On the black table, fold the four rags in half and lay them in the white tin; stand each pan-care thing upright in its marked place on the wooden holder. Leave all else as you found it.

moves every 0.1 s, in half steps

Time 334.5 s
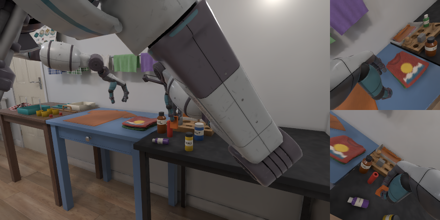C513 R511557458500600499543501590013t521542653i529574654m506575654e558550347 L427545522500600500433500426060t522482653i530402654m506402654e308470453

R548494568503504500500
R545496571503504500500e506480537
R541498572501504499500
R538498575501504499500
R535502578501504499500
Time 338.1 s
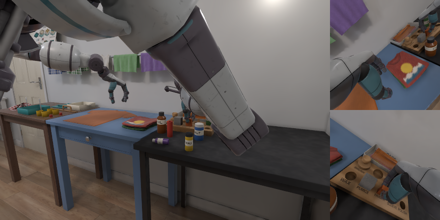C513 R533573500501600500546499589012t521542653i529574654m506575654e552543368 L427545522500600500433500426060t522482653i530402654m506402654e308470453

R500504500
R500504500
R499504501
R500504500
R500506500
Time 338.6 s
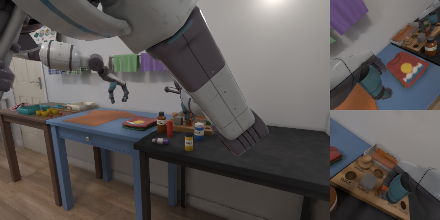C513 R533573500501600500546499589012t521542653i529574654m506575654e552544368 L427545522500600500433500426060t522482653i530402654m506402654e308470453

R500500500
hold
hold
hold
hold
hold
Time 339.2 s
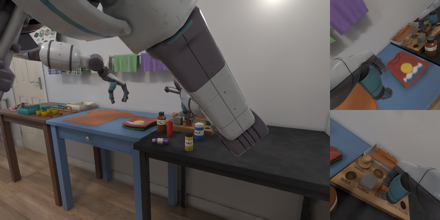C513 R533573500501600500546499589012t521542653i529574654m506575654e552544368 L427545522500600500433500426060t522482653i530402654m506402654e308470453

Rt501509498i500494498m500497499
Rt500501500i500499500m500499500
Rt500499500i500501500m500501500
hold
Rt500500499i500501500m500501500
Rt500499500i500501500m500501500
Rt500496500i500505500m500505500
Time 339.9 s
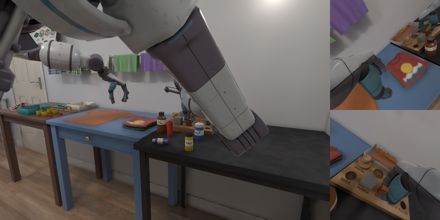C513 R533573500501600500546499589017t521539653i529576655m506577654e552544368 L427545522500600500433500426060t522482653i530402654m506402654e308470453

Rt500493500i500507500m500507500
Rm500505500
Rt500497500
hold
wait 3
R500492500
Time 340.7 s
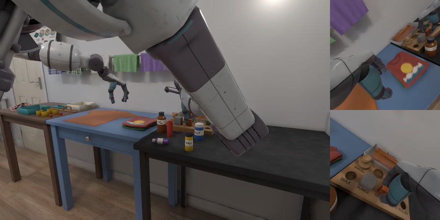C513 R533573500501600500546499589030t521533653i529583655m506583654e552544368 L427545522500600500433500426060t522482653i530402654m506402654e308470453

R500482500t500498500i501502500m500502500
R500470500t500497500i501503500m500503500
R499464499499498501500t500498500i500501500m500502500
R497456492t501496500i500504500m500504500
R496452482497498500500t501498500i500502500m500502500
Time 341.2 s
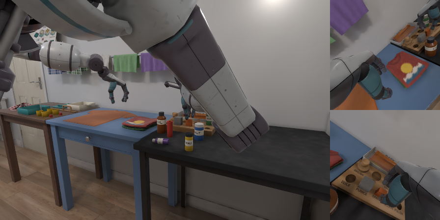C513 R533567500500600500545500589035t521531653i530585655m506586654e553542370 L427545522500600500433500426060t522482653i530402654m506402654e308470453

R487454462499496499500t500496500i500504500m500504500
R480462443499496496500e523498475
R473478431497496494500i500502500e523504466
R467488428494494494500
R465500428493492493500
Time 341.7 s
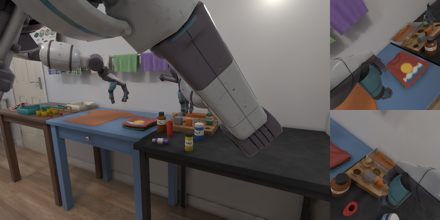C513 R528557487504600499542499591043t521527653i530590655m506590654e558542363 L427545522500600500433500426060t522482653i530402654m506402654e308470453

R460504432493492490500
R459508431494492489500
R456508431494492489500
R455510432492492486500e504504482
R453514434490492484500e503502489
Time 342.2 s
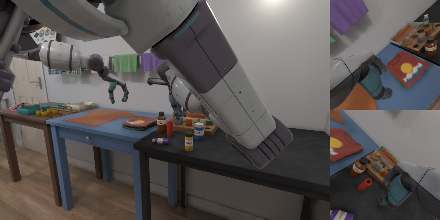C513 R518558469513599496535499594043t521526653i530590655m506590654e559545355 L427545522500600500433500426060t522482653i530402654m506402654e308470453

R448516442492492483500e494506497
R439522451492492480500e483512508
R431526462492492480500e473510524
R428532470492494480500e466512531
R429538477492494480500e462514535
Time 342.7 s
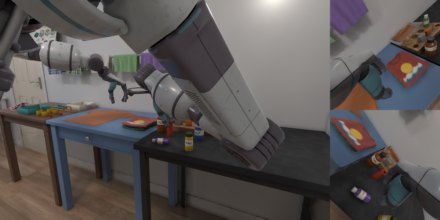C513 R503563455530595492528499596043t521526653i530590655m506590654e555548358 L427545522500600500433500426060t522482653i530402654m506402654e308470453

R434546484493496479500e459514535
R453554490494498483500
R475556497496498487500
R490550499497500492500
R497542500
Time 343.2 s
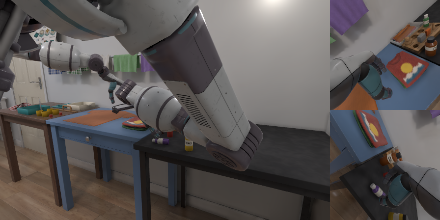C513 R491577452546588488526500597043t521526653i530590655m506590654e547551362 L427545522500600500433500426060t522482653i530402654m506402654e308470453

R500532500
R500524500
R500512500
hold
R500500500
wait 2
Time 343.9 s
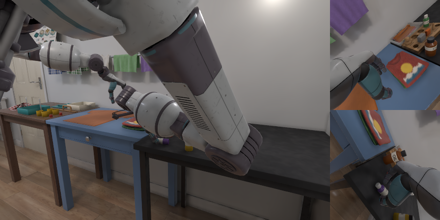C513 R491582452546588488526500597043t521526653i530590655m506590654e546553360 L427545522500600500433500426060t522482653i530402654m506402654e308470453

R500502500
R500506500
R500508500
R500506500
R500506500
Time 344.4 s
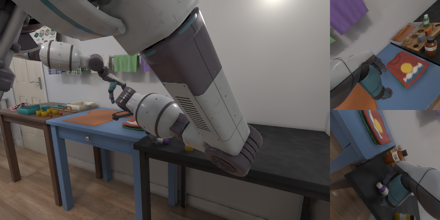C513 R491583452546588488526500597043t521526653i530590655m506590654e546553360 L427545522500600500433500426060t522482653i530402654m506402654e308470453

Re504496501
hold
hold
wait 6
R500498500
hold
